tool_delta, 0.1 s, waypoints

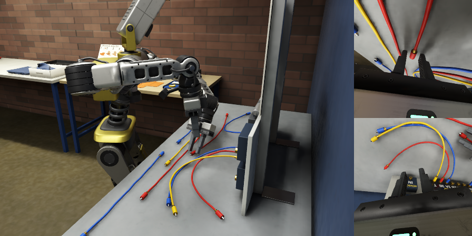R 55 362 796, 14 99 0, 1 0 100, 28. L 65 547 1017, -32 87 -39, 78 0 -63, 28. Base. Camera 569, -1 37 93, 100 1 0

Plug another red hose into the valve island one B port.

R500500500500500501500 L503500506500500500500
